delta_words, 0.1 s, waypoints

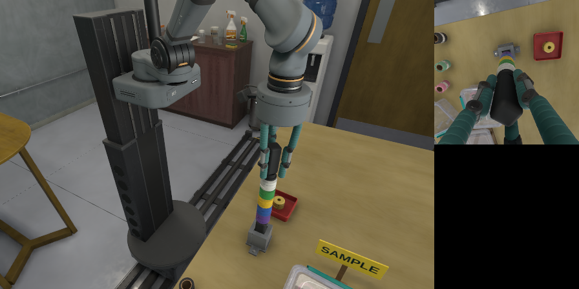R 128 381 456, 1 100 -1, -6 1 100, 33. Camera 654, 0 57 82, 100 0 0

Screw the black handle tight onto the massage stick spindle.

R right 0 cw 17 close 5
